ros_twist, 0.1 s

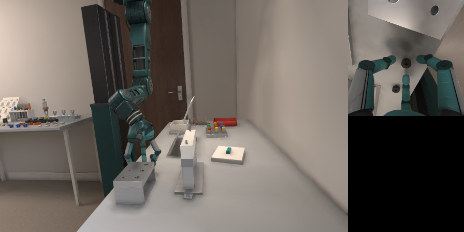R 173 -319 29, 0 0 -100, -99 14 0, 54, tips 0 -35 153, 31 18 152, -31 18 152. Base. Camera 459 -938 317, -25 95 -18, 97 24 -7

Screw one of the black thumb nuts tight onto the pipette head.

twist: {linear: {x: 0.003, y: 0.001, z: -0.050}, angular: {x: 0.00, y: 0.00, z: 0.00}}
gripper: {position: 0.046}
thumb: {thumb_x: 0.000, thumb_y: 0.028, thumb_z: 0.000}
index: {index_x: -0.015, index_y: -0.009, index_z: 0.000}
middle: {middle_x: 0.016, middle_y: -0.009, middle_z: 0.000}
cmd_vel: {linear: {x: 0.000, y: 0.000}, angular: {z: 0.00}}
